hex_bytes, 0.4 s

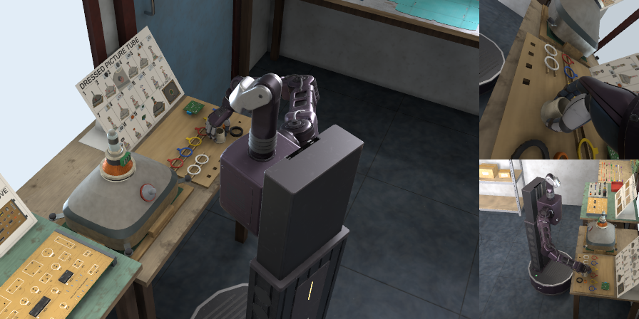R -27 1338 1492, 1 100 0, -84 1 -55, 31, tips 13 16 105, 18 59 106, 3 60 106, -10 57 102, -24 58 92. Base. Camera 2067, 2 70 72, 100 -3 0

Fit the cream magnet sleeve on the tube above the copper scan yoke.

800800800800800800D4480D8DA7C27F57837D97FE7AE7E58007E980080C7EA800800800800
